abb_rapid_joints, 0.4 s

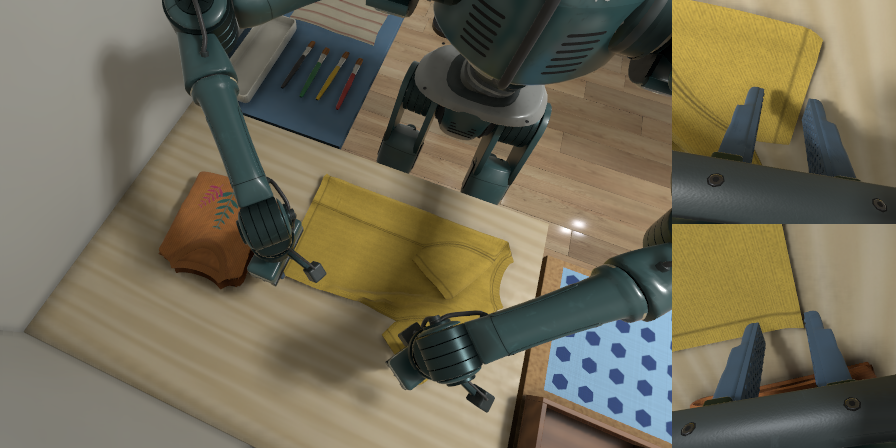R joints 87 44 -108 88 -92 70 -45, 500 -244 41, 0 0 -100, 100 0 0, 32. L joints 86 5 -110 54 -82 72 -75, 562 38 41, 0 1 -100, 83 -55 -1, 32. Torso joints 398. Base. Camera 628 -90 684, -35 -13 -93, -39 92 1
T_ROB_R: MoveAbsJ [86.6,43.5,-107.7,87.9,-92.1,70.1,-44.7], vmax, fine, tool0;
T_ROB_R: g_MoveTo 32.2;
T_ROB_L: MoveAbsJ [85.8,4.9,-110.0,54.2,-81.6,71.5,-75.0], vmax, fine, tool0;
T_ROB_L: g_MoveTo 31.7;
Set_torso [397.8];
Set_base [0.0,0.0,0.0];

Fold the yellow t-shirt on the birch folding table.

T_ROB_R: MoveAbsJ [85.8,43.6,-108.1,88.9,-93.0,69.2,-43.5], vmax, fine, tool0;
T_ROB_L: MoveAbsJ [85.0,5.1,-110.4,54.5,-82.1,70.7,-74.7], vmax, fine, tool0;
Set_base [-0.2,0.1,0.0];
